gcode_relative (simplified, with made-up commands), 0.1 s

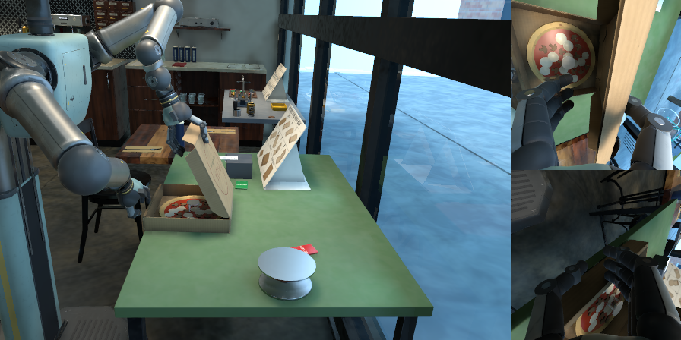R 291 9 841, 14 65 -75, 16 73 67, 24, tips 0 -22 145, 23 19 146, 0 20 147, -23 20 147. L 468 29 1054, 44 -2 -90, 90 -4 44, 70, tips 0 45 144, 23 -42 147, 0 -43 147, -23 -43 147. Base. Camera 564 -1242 1459, 8 93 -36, 100 -7 4

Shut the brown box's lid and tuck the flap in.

T1 G91 G1 X0.0 Y0.0 Z0.0 A0.0 B0.0 C0.0 S24.4
T1 M100 (ring) 0.0 -0.4 -1.1
T2 G91 G1 X-4.0 Y0.5 Z-1.6 A0.0 B0.0 C0.0 S69.7
